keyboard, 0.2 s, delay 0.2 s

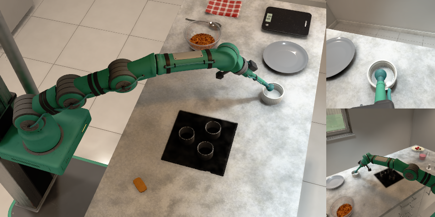R 368 1347 1083, 66 75 10, 15 0 -99, 40. Camera 2320, -5 80 59, 100 6 0

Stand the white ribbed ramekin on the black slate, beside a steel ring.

> d1 f15 w1
